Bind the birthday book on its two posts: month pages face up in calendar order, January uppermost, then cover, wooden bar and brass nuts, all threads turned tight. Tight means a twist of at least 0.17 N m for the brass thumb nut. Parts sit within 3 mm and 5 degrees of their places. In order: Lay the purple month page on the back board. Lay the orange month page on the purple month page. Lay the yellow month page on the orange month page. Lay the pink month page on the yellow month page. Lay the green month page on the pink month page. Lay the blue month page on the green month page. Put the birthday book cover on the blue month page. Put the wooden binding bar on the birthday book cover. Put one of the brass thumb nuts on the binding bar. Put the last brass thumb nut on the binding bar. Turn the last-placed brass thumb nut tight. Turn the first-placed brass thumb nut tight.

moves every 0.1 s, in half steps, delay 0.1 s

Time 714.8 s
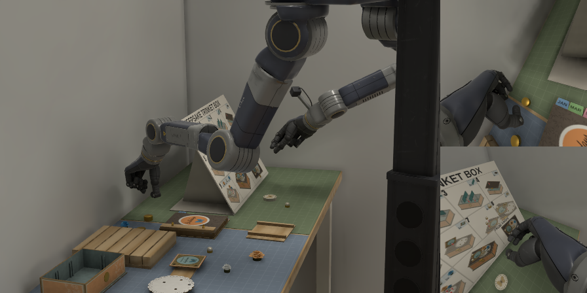C514 R536635786436577496495501600015t516532624i524562625m507562625r490540566l479539560e643568759 L443652729500600500560500420021t517478607i517428608m506457575r490459566l478461559e501600643

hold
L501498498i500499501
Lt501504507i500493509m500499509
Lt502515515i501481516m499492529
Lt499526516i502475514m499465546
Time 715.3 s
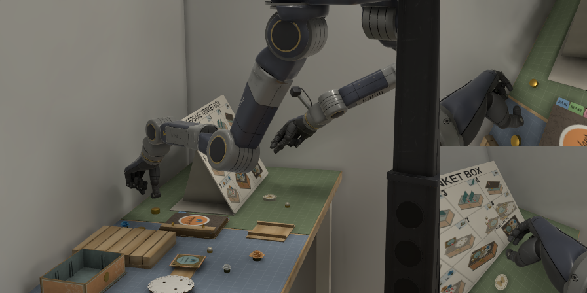C514 R536635786436577496495501600015t516532624i524562625m507562625r490540566l479539560e643568759 L443652730500600500560500420040t518488619i517413622m505453597r490459566l478461559e501600643

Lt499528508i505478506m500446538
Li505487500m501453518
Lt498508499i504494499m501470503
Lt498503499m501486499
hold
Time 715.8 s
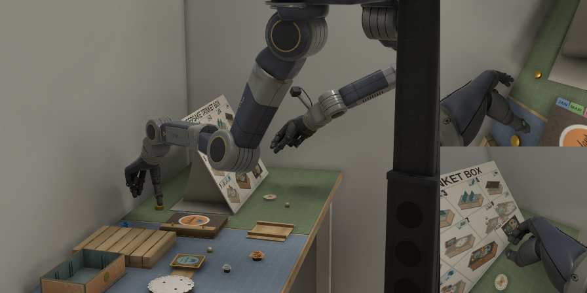C514 R536635786436577496495501600015t516532624i524562625m507562625r490540566l479539560e643568759 L443652730500600500560500420096t515512623i523394624m506395625r490459566l478461559e501600643

Lm500498500
L505498512505506503500
L514498534512516506500
L520500549518524509500
L520500553520528508500
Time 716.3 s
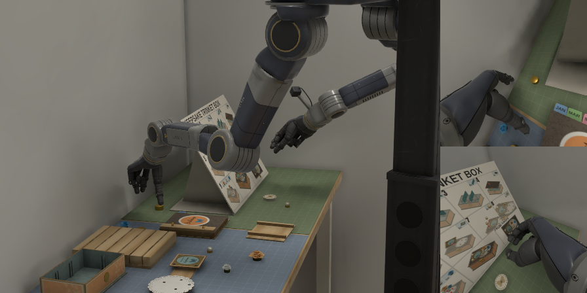C514 R536635786436577496495501600015t516532624i524562625m507562625r490540566l479539560e643568759 L445652737496600508551509415096t515513623i523394624m506394625r490459566l478461559e501600643

L521500551520528508500
L520498549520526508500
L519498546519522507500
L517498541517520507500
L514500534514518507500
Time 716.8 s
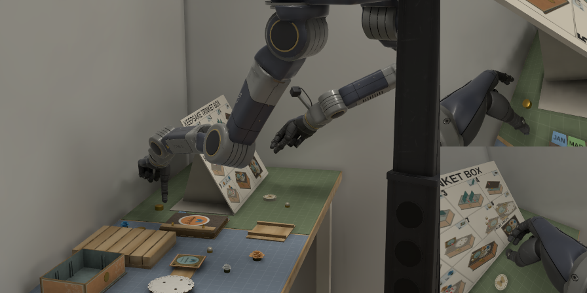C514 R536635786436577496495501600015t516532624i524562625m507562625r490540566l479539560e643568759 L450652751493596527529527408096t515512623i523394624m506394625r490459566l478461559e498597647

L510498528512516506500
L509496518509512505500
hold
L501498498
hold
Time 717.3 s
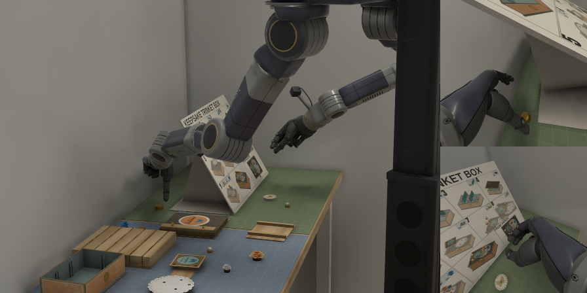C514 R536635786436577496495501600015t516532624i524562625m507562625r490540566l479539560e643568759 L451652756492594533520534408096t515512623i523394624m506394625r490459566l478461559e497595650

hold
Lt507496502i501497499m500499500
Lt538473501i501488494m500491498r500503507l500500502
Lt558443487i502473483m499478495r498491535l500500516
Lt548419466i503468476m499467488r494447553l491475542
Lt507414454i502477481m498470484r493403527l482431533
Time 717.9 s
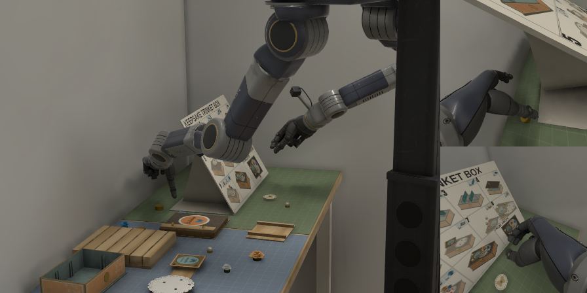C514 R536635786436577496495501600015t516532624i524562625m507562625r490540566l479539560e643568759 L452652756492594533520534408081t567473618i525376615m506376622r489458592l479462571e497595650

Lt482439464m499478483r494409493l479422506
Lt481472484i501495494m499490491r499458485l490453490
Lt491493498i499498498m500499499r500490492l499484490
Lt497508507i493520515m499522515r501510507l501498499
Lt492522512i491555525m499575516r502550515l503519509
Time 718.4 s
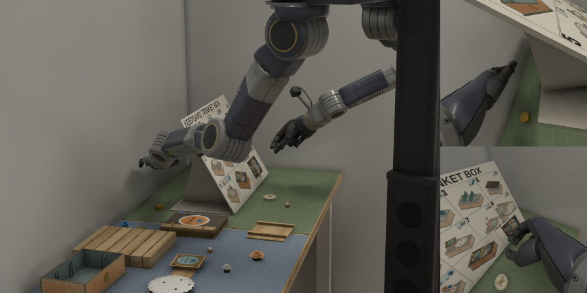C514 R536635786436577496495501600015t516532624i524562625m507562625r490540566l479539560e643568759 L452652756492594533520534408027t560399577i525363604m504352607r483363605l460384592e497595650

Lt481535510i493579519m501598480r505588492l511561505
Lt469543499i498565505m503572456r506579460l516573475
Lt472535493i501537496m502529461r507540449l512550459
Lt483520494i501512497r502509469l508515466
Lt492508497i500504499m500502493l503501489
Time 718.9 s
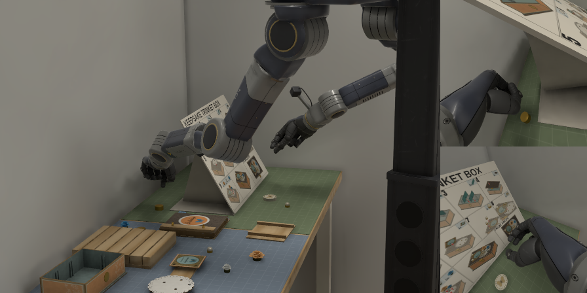C514 R536635786436577496495501600015t516532624i524562625m507562625r490540566l479539560e643568759 L452652756492594533520534408000t525453583i517450625m506456580r490460570l477462564e497595650

Li501504499m500500494r500500497l501499496
L504516497t498502498i500502500m500500496
L505544496r500500499
L503552495t499501499l500500499
L502542496
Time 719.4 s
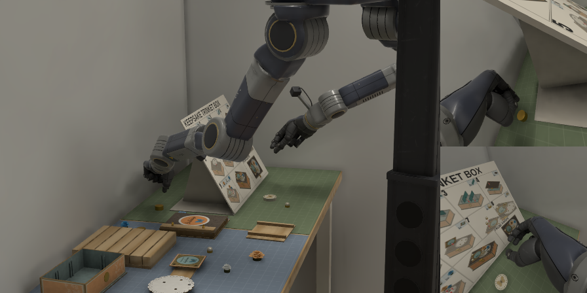C514 R536635786436577496495501600015t516532624i524562625m507562625r490540566l479539560e643568759 L452659756492594533520534408000t521456580i517453624m506456575r490460566l478461560e498595654

L499530497
L499524497500500500500
L497516492
L490504486
L479498475
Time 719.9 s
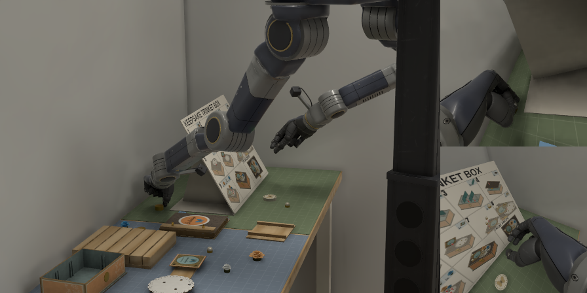C514 R536635786436577496495501600015t516532624i524562625m507562625r490540566l479539560e643568759 L451666756493594533520534408000t521456580i517454624m506456575r490460566l478461560e499592658

L473496470
L481488476
L494474490
L512466490498498499500
L533464479496494498500
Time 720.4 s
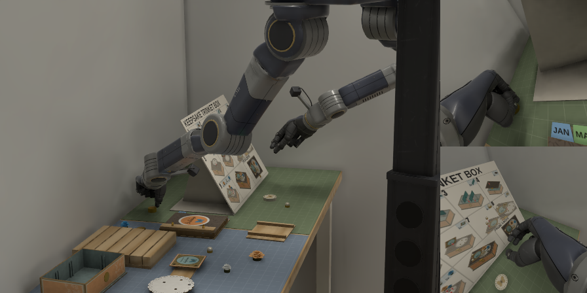C514 R535635786436577496495501600015t516532624i524562625m507562625r490540566l479539560e643568759 L447663751492594533520534408000t521456580i517454624m506456575r490460566l478461560e498595651

L553472462496490495500e526540421
L568480452496486495500e544542424
L572484449494482495500
L566482451492478494500
L547482461490476493500
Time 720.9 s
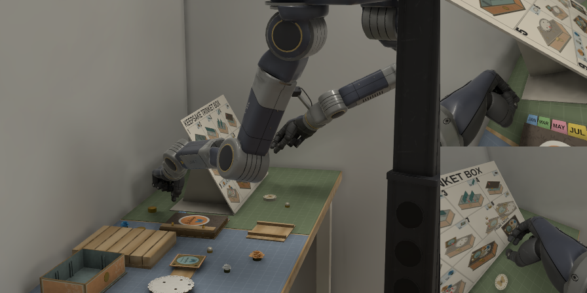C514 R536634785436577496495501600015t516532624i524562625m507562625r490540566l479539560e643568759 L463657740492596527533528410000t521456580i517454624m506456575r490460566l478461560e513606633

L509482491486472493500
L476482515484468492500
L465480524487468491500
L466480525487468491500
L467478524487468491500
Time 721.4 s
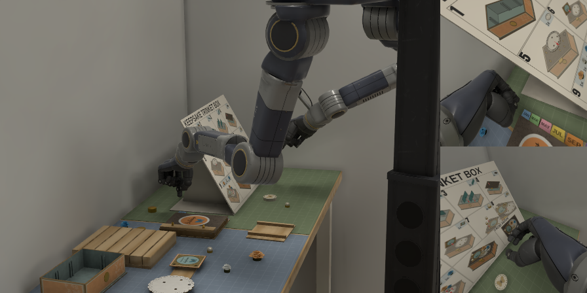C514 R535635786436577496495501600015t516532624i524562625m507562625r490540566l479539560e643568759 L462652740494599513558513420000t521456580i517454624m506456575r490460566l478461560e510604642

L470478523486468493500
L470480523486468493500
L474482520490472493500
L486488509495484497500
L496496498498496499500
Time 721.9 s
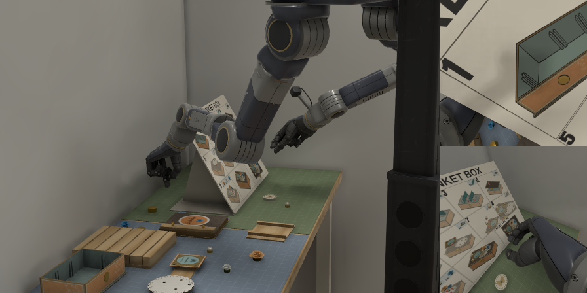C514 R536635786436577496495501600015t516532624i524562625m507562625r490540566l479539560e643568759 L454647746500600500579500439000t521456580i517454624m506456575r490460566l478461560e504596656

hold
hold
Lt500500501i500497501
Lt499500512i499485504m500500508
Lt497513535i500469505m499492528
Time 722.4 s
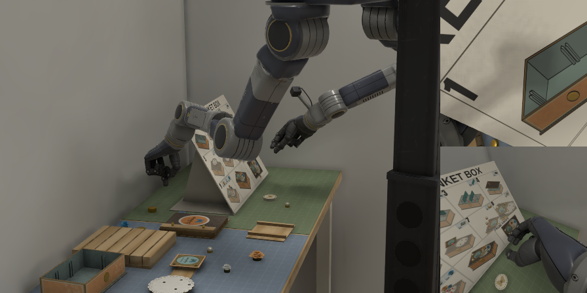C514 R536635786436577496495501600015t516532624i524562625m507562625r490540566l479539560e643568759 L454647746500600500579500439000t521456584i517449626m506457577r490460566l478461560e504596656

Lt495540542i502452501m499466545
L501498498t496551528i505458497m500443539l501500500
Lt497541508i506475496m501455521
Lt499521498i505489497m501473503
Lm501487499
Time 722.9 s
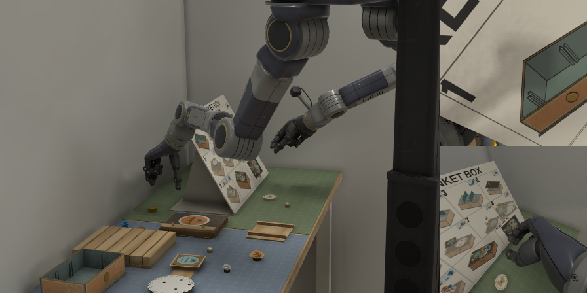C514 R536635786436577496495501600015t516532624i524562625m507562625r490540566l479539560e643568759 L454647746500600500579500439092t515507625i522398625m506403627r490460566l478461560e504596656

Lt500503499i501497499
L498498487500504500500t500493501i500506500m500508500
L494498463500512500500t500485501i500512501m500512500
L490500441500518500500t500485501i500512500m500511500
L485498429500526500500t500488500i500511500m500511500
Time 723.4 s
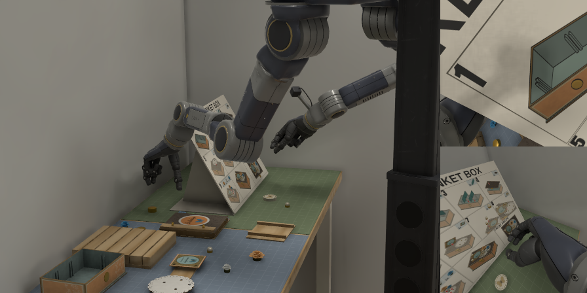C514 R536635786436577496495501600015t516532624i524562625m507562625r490540566l479539560e643568759 L453647739500600499574500433077t515498625i524407626m506406625r490460566l479461560e505600650

L482498427500532500500t500488500i500511500m500512500
L480498435500534500500t500487500i500511500m500512500
L478496443500536500500t500489500i500511500m500512500
L478496448500536500500t500490500i500511500m500512500
L478498448500536500500t500498499i500502499m500502499
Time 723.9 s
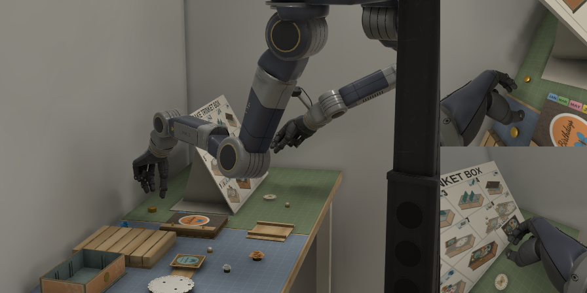C514 R536635786436577496495501600015t516532624i524562625m507562625r490540566l479539560e643568759 L448647724500600500552500414044t515482625i524423626m506423626r490460566l479461560e506603638

L479496446500536500500t500501500i500502500m500502500
L478496448500536500500t500500499i500502500m500502500
L480498451500534500500t500491499i499507500m500507499r500500498l500500498
L484508458500530500500t500497500i500502500m500502500r500500499l501500500
L489530469500522500500t500494499i500503499m500503499l501500500
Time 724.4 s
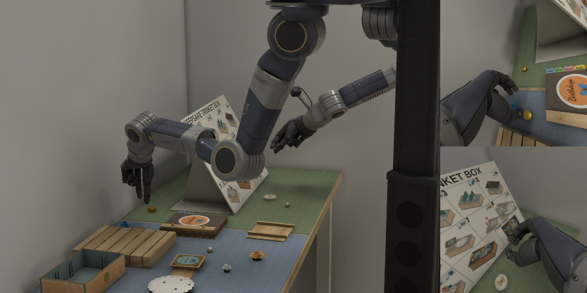C514 R536635785436577496495501600015t516532624i524562625m507562625r490540566l479539560e643568759 L442647710500600500521500402031t515476624i523430625m506430625r490460565l478461559e502602633

L492538480498512499500t500502501i500499500m500499501r500500501l500500501
L497522489i500499500
hold
Lm500499500
hold
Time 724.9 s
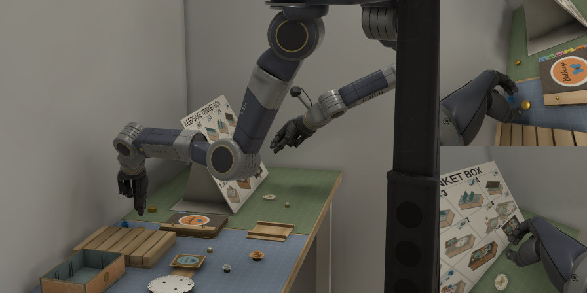C514 R536635786436577496495501600015t516532624i524562625m507562625r490540566l479539560e643568759 L440652707500600499513499401033t515477625i523429625m506429626r490460566l478461560e501602633

L501510498
L497536496
L498550495500502500500
L499544497
L499534497502500501500
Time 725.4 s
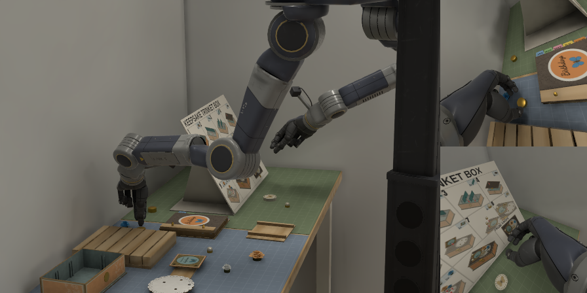C514 R535635786436577496495501600015t516532624i524562625m507562625r490540566l479539560e643568759 L440662707500600499512499401034t515478625i523429625m506429626r490460566l478461560e500601634

L502526496
L504520497
hold
hold
L499500497t500496500i500502500m500503500
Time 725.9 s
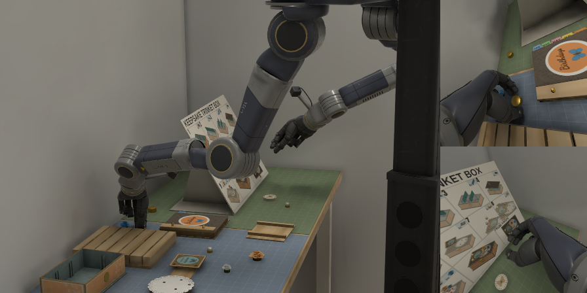C514 R536635786436577496495501600015t516532624i524562625m507562625r490540566l479539560e643568759 L440666707500600500513500401034t515478625i523429625m506429625r490460566l478461560e501601635

L499502497t500494500i500504500m500505500
L501502498i500504500m500505500
Lt499493499i500504500m500505499
Lt499492499i500504500m500505500
Li500504500m500505500
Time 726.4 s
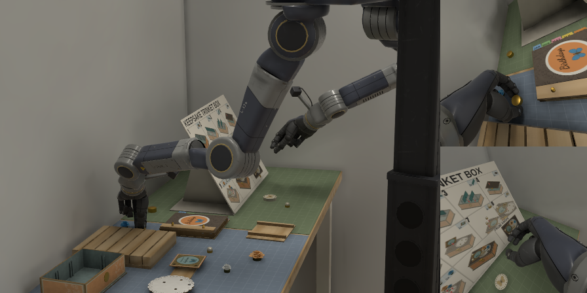C514 R536634785436577496495501600015t516532624i524562625m507562625r490540566l479539560e643568759 L440666706500600500513500401024t515474625i523435625m506436625r490460566l478461560e500601635

Li500504500m500504500
L500500500t500498499i500504500m500505500
L501492498i500505500m500500499
L501480498t500492498i500501499m500502498
L501466498t501484496i499504498m500505497r500500498l501499498
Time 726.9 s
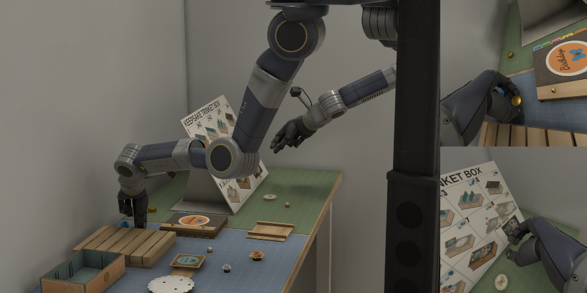C514 R535635786436577496495501600015t516532624i524562625m507562625r490540566l479539560e643568759 L440664707500600500513500401020t515474624i524439626m506439625r490460566l478461560e501601634

L501456498t502478494i498507497m500509497r500500497
L503440499500498500500t502479494i498509497m500510496r500500497l501500497e497500489
L504428502500492500500i499510497r500500497l501500498
L504442505500480500500r500500497l500500498
L506466510500470500500t501481494r500500497l500500498
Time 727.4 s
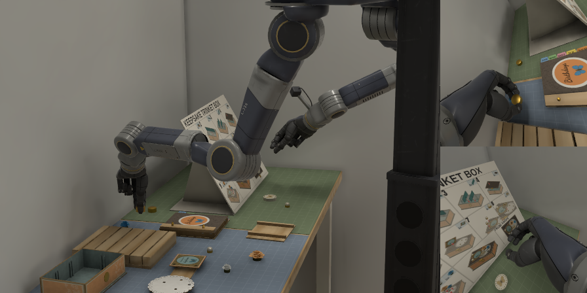C514 R536635785436577496495501600015t516532624i524562625m507562625r490540566l479539560e643568759 L440648708500600500523500403017t516470624i524438625m507440625r490460561l479460556e502602632

L507484513500466500500r500500497l500500498
L507494513500466500500
L507496513500466500500r500499497l500499498
L508496511500466500500
L508496511502466501500
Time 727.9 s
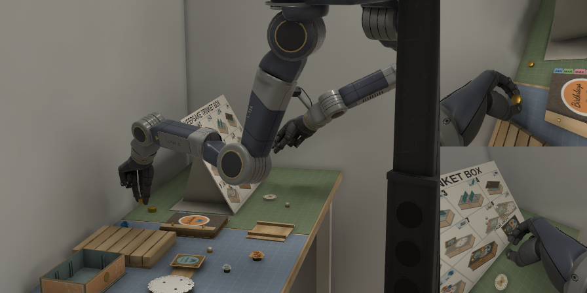C514 R536635786436577496495501600015t516532624i524562625m507562625r490540566l479539560e643568759 L442647711500600499551500414016t516470624i524439625m507440625r490459557l478460553e507605633

L512498506500466500500t502481494r499499499l500499498
L526496498500464500500
L540496487500464500500
L553496476500466500500r500498499
L565496466500466500500
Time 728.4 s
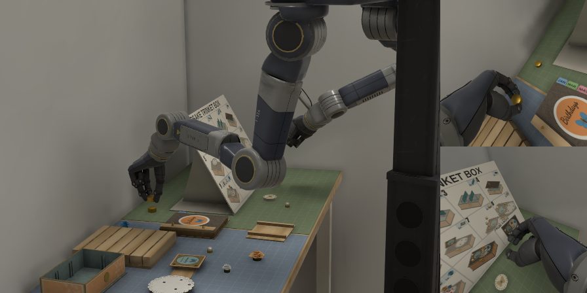C514 R536635786436577496495501600015t516532624i524562625m507562625r490540566l479539560e643568759 L451646710500600500576500435016t516470624i524439625m507440625r490458556l478459551e518608631

L569496464500466500500
L569496464500466500500
L569498464500464500500
L569500464500466500500
L562506467500468500500
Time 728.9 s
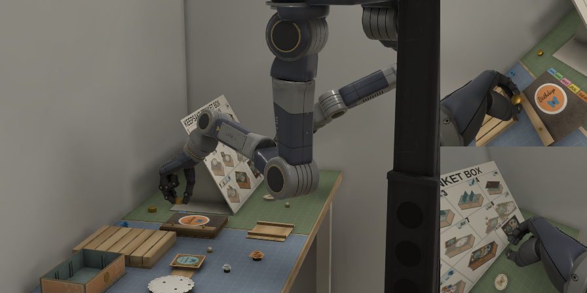C514 R536635786436577496495501600015t516532624i524562625m507562625r490540566l479539560e643568759 L470645700499600500593501464016t516470624i524439625m507440625r490457556l478459551e534610623

L553516471498472499500
L535530480499482497500
L516538490501492498500
L505526496
L502508496
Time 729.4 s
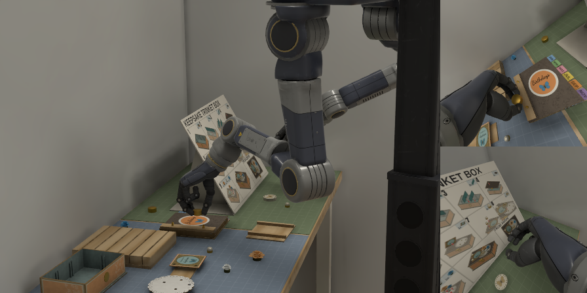C514 R536635786436577496495501600015t516532624i524562625m507562625r490540566l479539560e643568759 L478652696500600500598500478016t516470624i524439625m507440625r490457556l478459551e539609619

hold
hold
L510508498
L519516499
L517518498
L508516497
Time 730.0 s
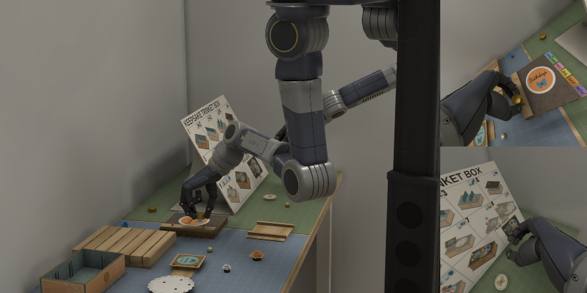C514 R536635786436577496495501600015t516532624i524562625m507562625r490540566l479539560e643568759 L480655696500600500597500478016t516470624i524439625m507440625r490457556l478459551e540609618

L504514497
L501510498
L501506498
L499504497
L499506497
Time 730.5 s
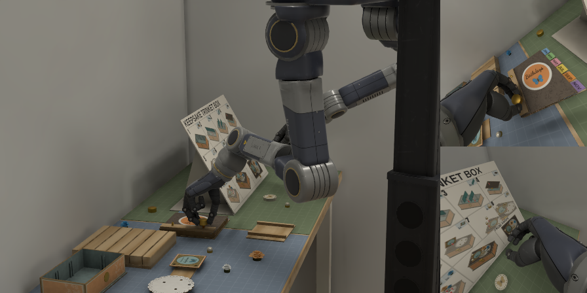C514 R536635786436577496495501600015t516532624i524562625m507562625r490540566l479539560e643568759 L481658696500600500597500478016t516470624i524439625m507440625r490457556l478459551e540609618

L500506496
L502506496t502481494i498510496m499508497
hold
hold
L500500496
